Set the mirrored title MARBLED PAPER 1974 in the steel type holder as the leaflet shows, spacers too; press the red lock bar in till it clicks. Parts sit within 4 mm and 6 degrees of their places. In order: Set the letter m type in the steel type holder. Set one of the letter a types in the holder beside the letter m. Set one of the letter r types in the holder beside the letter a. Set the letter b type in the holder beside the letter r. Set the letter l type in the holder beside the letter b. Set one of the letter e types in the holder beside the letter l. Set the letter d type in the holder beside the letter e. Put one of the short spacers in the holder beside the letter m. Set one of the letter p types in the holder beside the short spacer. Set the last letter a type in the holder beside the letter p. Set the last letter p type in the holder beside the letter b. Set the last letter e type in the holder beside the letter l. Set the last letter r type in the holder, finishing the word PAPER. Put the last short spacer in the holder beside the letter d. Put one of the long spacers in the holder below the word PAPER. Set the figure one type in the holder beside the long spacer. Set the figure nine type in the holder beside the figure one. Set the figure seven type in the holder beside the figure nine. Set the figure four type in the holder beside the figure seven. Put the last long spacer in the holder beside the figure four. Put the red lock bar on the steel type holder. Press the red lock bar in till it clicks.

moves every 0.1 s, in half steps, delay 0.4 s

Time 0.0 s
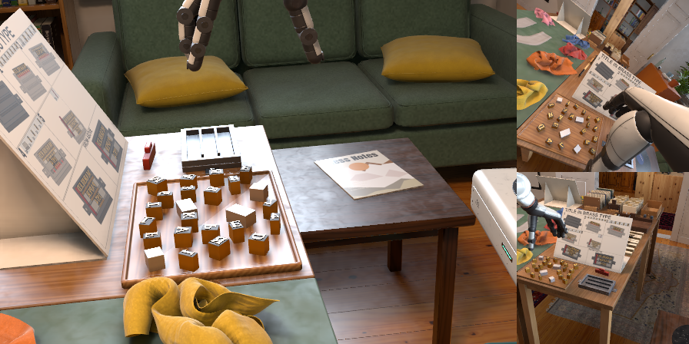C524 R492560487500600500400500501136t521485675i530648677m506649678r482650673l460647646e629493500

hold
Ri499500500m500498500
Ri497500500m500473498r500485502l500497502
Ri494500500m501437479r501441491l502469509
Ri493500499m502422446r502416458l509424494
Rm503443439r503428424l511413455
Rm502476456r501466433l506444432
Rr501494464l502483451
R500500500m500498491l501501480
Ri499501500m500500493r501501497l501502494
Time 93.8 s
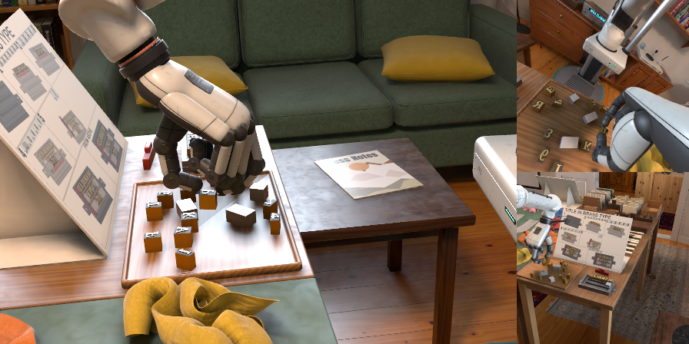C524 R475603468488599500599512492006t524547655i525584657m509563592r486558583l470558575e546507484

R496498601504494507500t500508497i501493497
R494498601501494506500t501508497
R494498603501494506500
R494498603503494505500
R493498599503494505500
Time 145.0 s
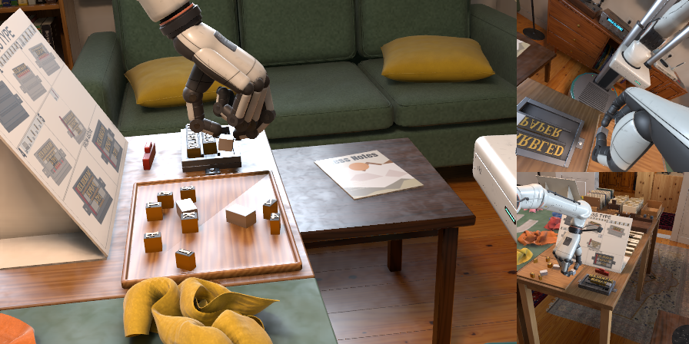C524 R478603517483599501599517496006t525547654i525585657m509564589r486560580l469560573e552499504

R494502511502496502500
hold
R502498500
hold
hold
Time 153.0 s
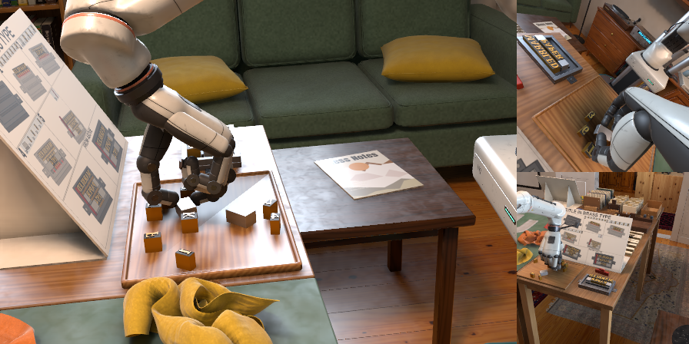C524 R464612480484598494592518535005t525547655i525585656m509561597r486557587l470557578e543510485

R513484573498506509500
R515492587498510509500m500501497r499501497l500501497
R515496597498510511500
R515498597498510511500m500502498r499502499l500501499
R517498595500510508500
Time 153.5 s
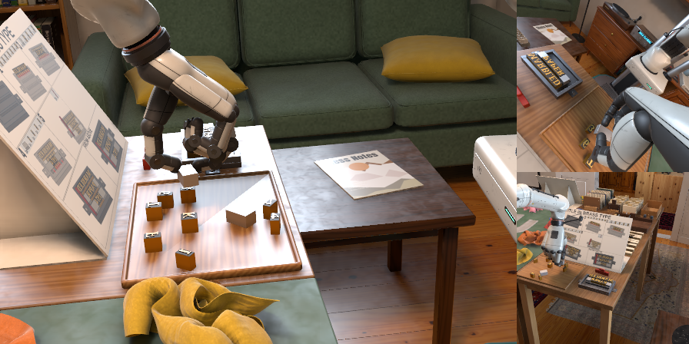C524 R466604489479598493592522532005t525547655i525585656m509562592r486558582l469558575e547504489

R517498596499508506500
R515498595499508506500r500502499
R515498595501510506500
R515500593501510504500
R513500595501510504500
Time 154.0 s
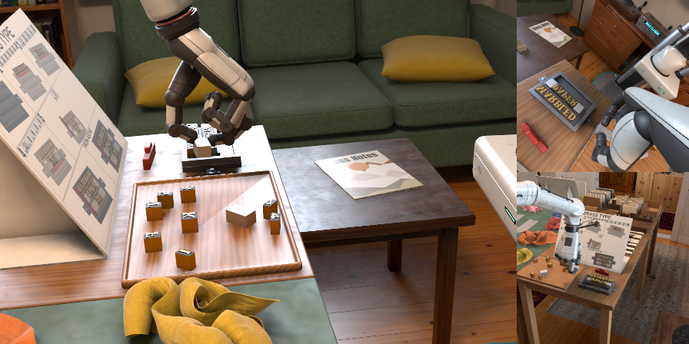C524 R469603515470595493592531523006t525547655i525585656m509564589r485559580l469559573e555496500

R512502589502508502500
R511506577502508502500
R510510561
R509510545502504500500
R506506529502504500500
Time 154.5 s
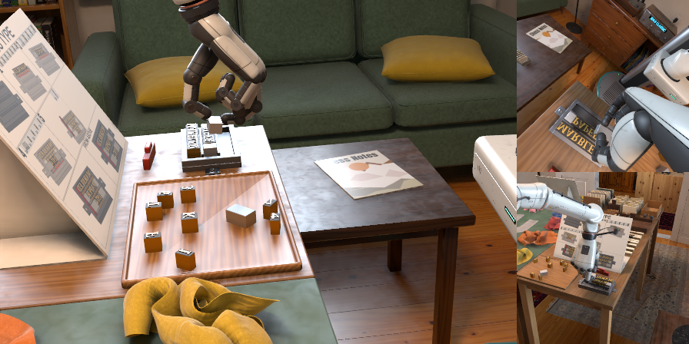C524 R472604541465593495592536515006t525547655i525585656m509564589r486561580l469560572e559494510

R504504518
R502500510
hold
hold
hold
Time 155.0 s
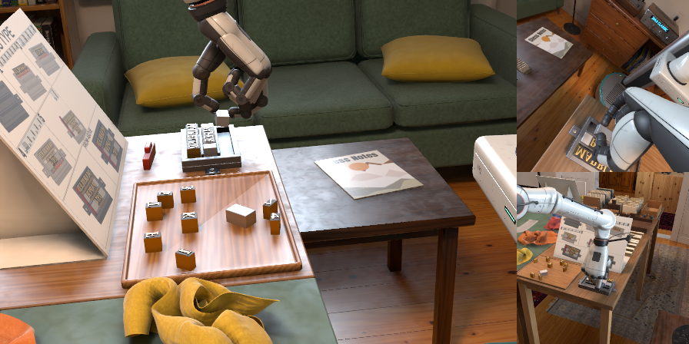C524 R474606555464593497593536511006t525547655i525585656m509564589r486561580l469560572e558496517

hold
hold
R502498498t500508496i501493498
R501498496
hold
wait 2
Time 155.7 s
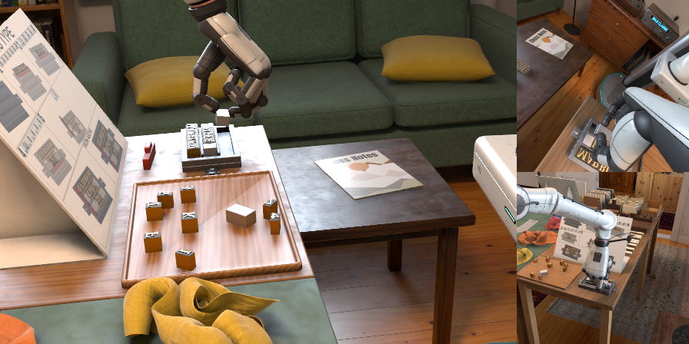C524 R474606556464593497593536511006t525547655i525585656m509564589r486561580l469560572e558496517

R502510502500502500500
R503520504
R501522504498502500500
R500514502
R502508500500500492500
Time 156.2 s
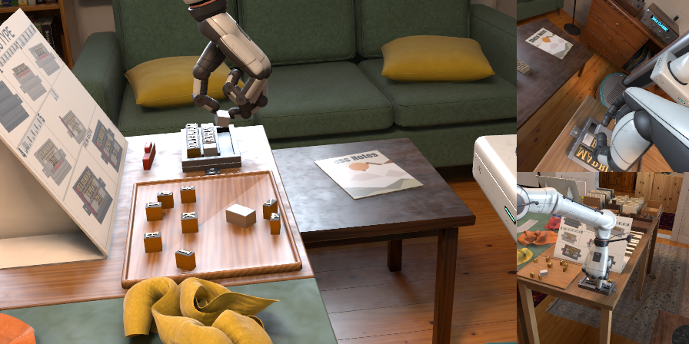C524 R474606555464593497593536511006t524547654i525585658m509564589r486561580l469560572e558496517

R500502500503500483500
R496500501504500477500
R496502501505500473500
R496504503504500479500
R497506505502500487500
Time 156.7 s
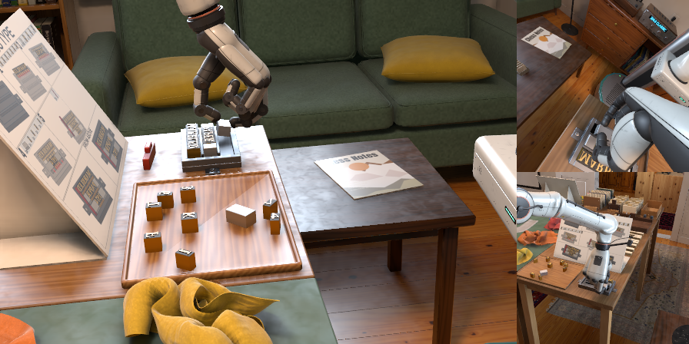C524 R475611556469595497594532510006t524547654i525585658m509564589r486561580l469560572e555499518

R499506506500500498500
R502506508499500506500t500506498i501494497
Rt500501500i500497499
Rt500499500i500501500
Rt500498500
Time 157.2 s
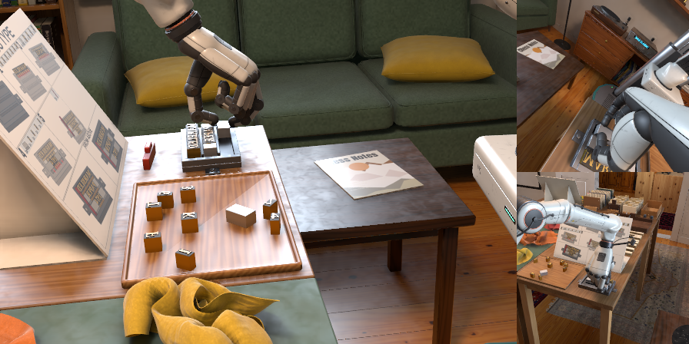C524 R474612557486599499598514510006t524548654i525586658m509564589r486561580l469560572e545510519

Rt500497501i500502500
R502500502t501496501i500503500
Rt500496501
Rt501496501
hold
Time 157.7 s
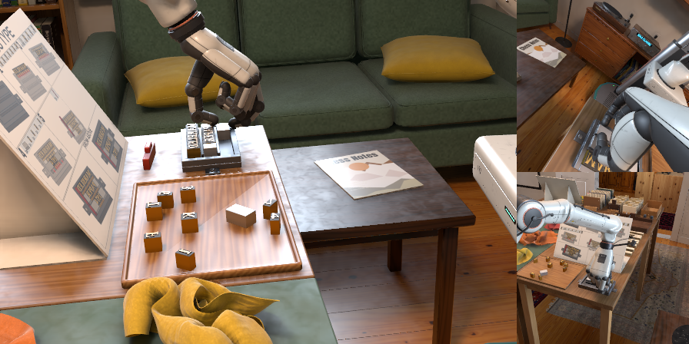C524 R474613558483598499598517510007t524547654i525587658m509564589r486561580l469560572e546509520

Rt500497501i499501500
Rt500497501
hold
Rr501500500l499500500
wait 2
R502484500r499500500l501500500
R502468498l501500500
R500464492500494500500t500501501i500501500m500499505r499499502l501500502
R500472482500486498500t500503500i500500499m500499508r500495505l502496505
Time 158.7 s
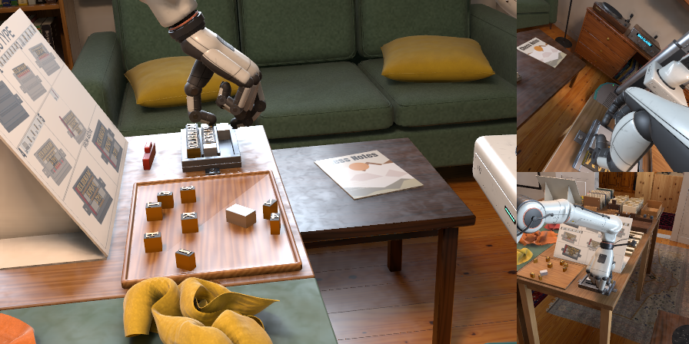C524 R474613558483598499598517510012t524543654i525589658m509564589r487561580l468560572e546509520

R501478463502476498500m500499508r500497509l502495506
R500484447501466496500i500499499m500500509r500499505l501499505
R498490431503456493500m500500508r500500504l500500504
R496494421503448493500m500499505r500500503l501499504
R498496417503446495500m499500503l501498504
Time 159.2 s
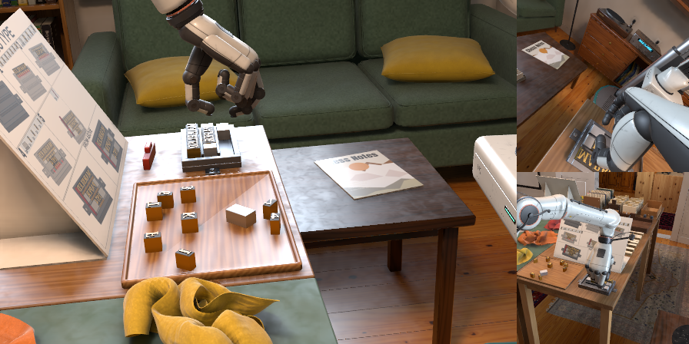C524 R474606555483599498597517517012t524543655i525590657m509562595r486558583l469557576e547506518

R498498419503448495500r500500503l501500503
R498498419503448495500m500500502r500500503
R498498417503446495500r500500503l500501502
R498498419504446497500m500500501l500500501
R498498419504448497500
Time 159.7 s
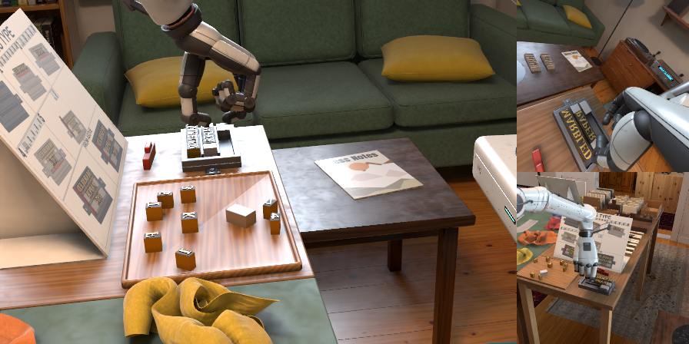C524 R473605535490599494580511559010t524544655i525589657m509562604r486557590l470555583e551500506

R500498416504446497500
R500498416502446500500
R498498419502448502500
R498496419502448500500
R500498418502446500500
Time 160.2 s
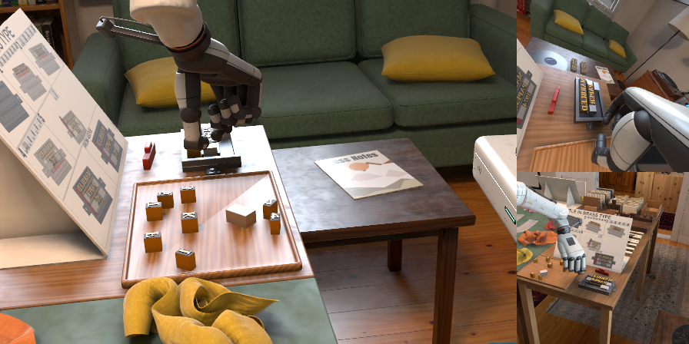C524 R472605512498600495540506591010t524544655i525590657m509561605r486557594l470555585e557494494

R500498420502446502500
R500498418500446502500
R500498418500446502500
R498496419500448502500
R500496418498448502500
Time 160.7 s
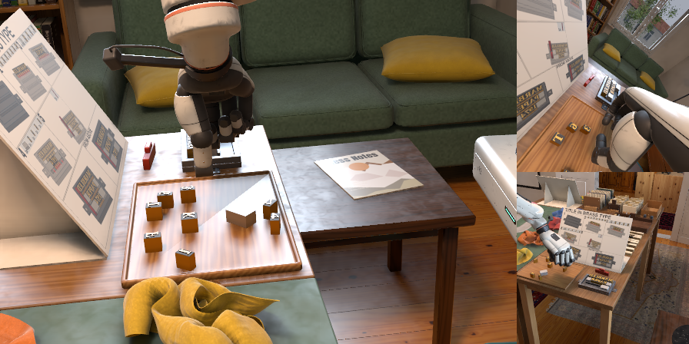C524 R472605489501600498490502599010t524544655i525590657m509561605r486557594l470555585e565490485

R500500420498448500500
R499502423498448500500
R498508431498452502500
R498512441498460502500
R499516455496470501500
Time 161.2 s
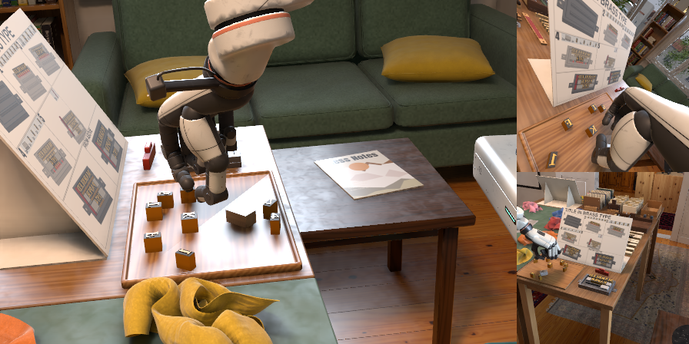C524 R471605466500600500442500581010t524544655i525590657m509561605r486557594l470555585e573487481

R500514469496478501500
R500508482496486501500
R500504492498492500500
hold
hold
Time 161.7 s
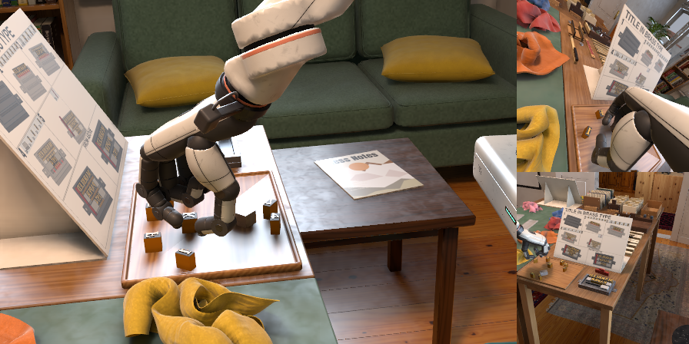C524 R470608449501600501416500554010t524544655i525590657m509561605r486557594l470555585e576486478

hold
hold
hold
R501498504
hold
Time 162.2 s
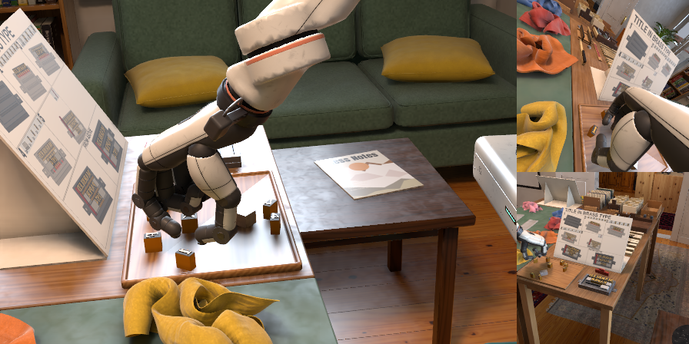C524 R470609447500600500413500549010t524544655i525590657m509561605r486557594l470555585e575486478

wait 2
R496500491
R492504481
R492512479
R493514487
R497512496
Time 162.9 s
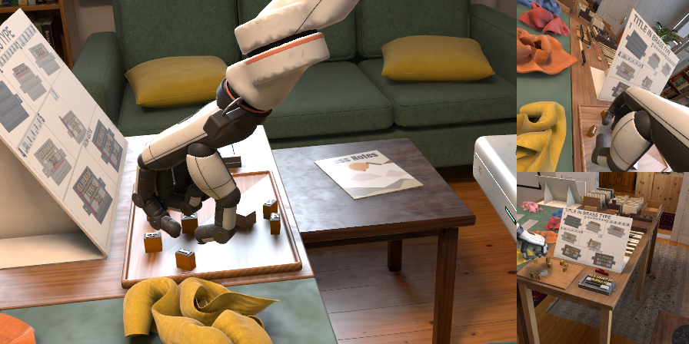C524 R470609447500600500413500549010t524544655i525590657m509561605r486557594l470555585e575486478

R500508500
hold
hold
hold
Rt500505500i500495500
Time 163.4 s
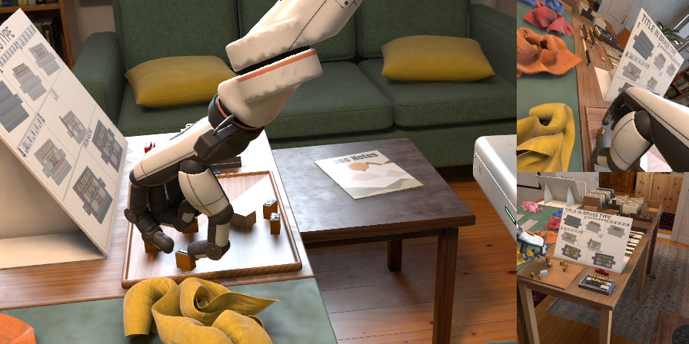C524 R468613443501600500413501549010t524544655i525590657m509561605r486557594l470555585e572489475

hold
Ri500495500
Rt500503500i501495500
Rt501500499i501497499m500500499
Rt501503498i501495497m500500496r500501496l501501497
Rt501506496i501493495m500500495r500500496l501501496
Rm500500495r500500496
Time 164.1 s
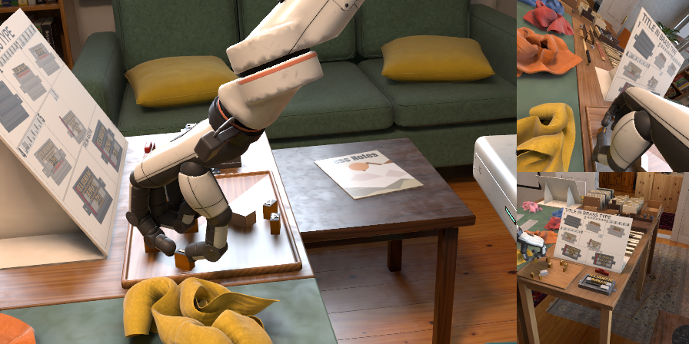C524 R468613443500600500413500549004t524548655i525586657m509561605r486557594l470555585e572489475

R502488502t501509496i501493497m500500495r500500496l501501496
R502472502m500500496r500500496
R502458508m500500496r500501496l501501497
R502452520498498500500m500500496r500501496l500500497
R504458538497494496500
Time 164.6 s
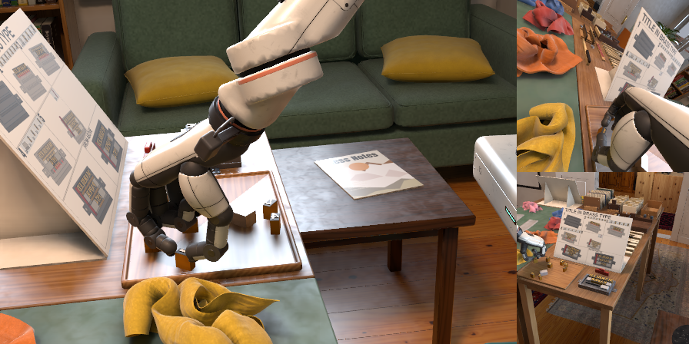C524 R468613443500600500413500549005t524547655i525585656m509562600r486557590l470556581e572489475

R504472558497490495500t501508497m500500496r499501496l500501497
R506486578496486493500
R505492597495484493500m500501497r499501497l500501497
R507494605495484493500
R507496605496484493500m500502498r500502498l500501498
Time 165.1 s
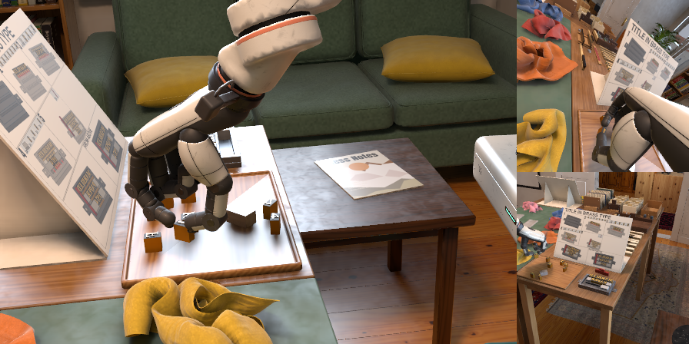C524 R468604447501600499412501547005t524547655i525585657m509562594r486558584l470557576e577485480

R507498605498482492500
R507498607499482494500
R506498603497482495500
R507498605499482494500
R507498605499482496500
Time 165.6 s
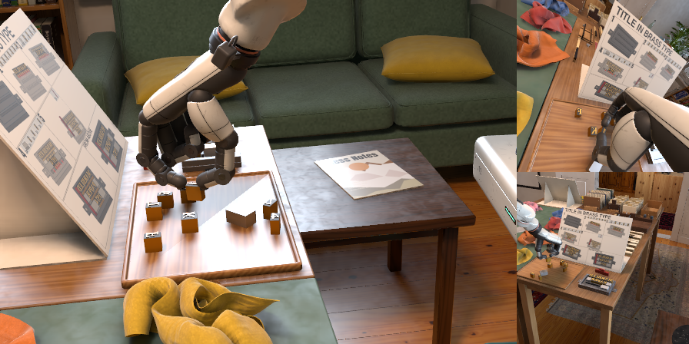C524 R470602472508600495406509533005t525547655i525585657m509563590r486559580l469559573e583481491

R507498605499482496500
R507498605501482496500
R508500602501482496500
R508500602502482498500
R507500605502482498500
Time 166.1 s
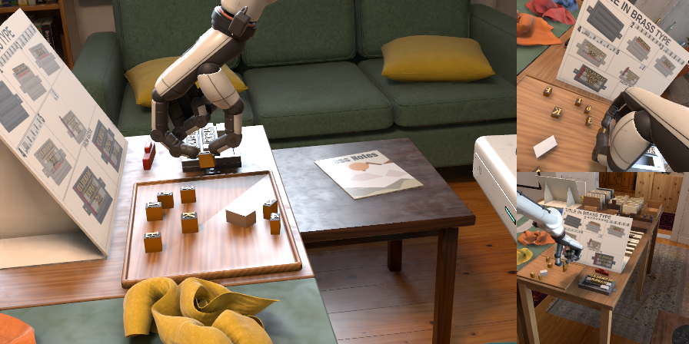C524 R472602501515599495403515516006t525547655i525585657m509564589r486560579l469559572e584480500

R507502595502484498500
R506506582502486500500
R506510568502488500500
R506510552500492500500
R505506534500494500500
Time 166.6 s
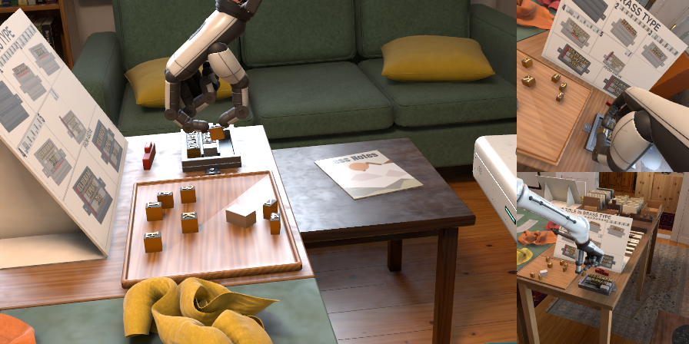C524 R474602530518598498402518500006t525547655i525585657m509564589r486560579l469559572e580482509

R504502518
R502500508
hold
hold
R502498500
